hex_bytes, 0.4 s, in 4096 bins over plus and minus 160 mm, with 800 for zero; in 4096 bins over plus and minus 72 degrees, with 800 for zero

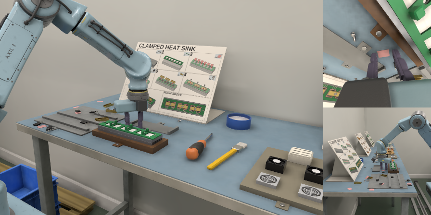R -73 322 885, 0 100 0, -92 0 -39, 32. Base. Camera 335, 0 28 96, 100 -2 0

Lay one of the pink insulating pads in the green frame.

7FD8028508008008008E1800800800
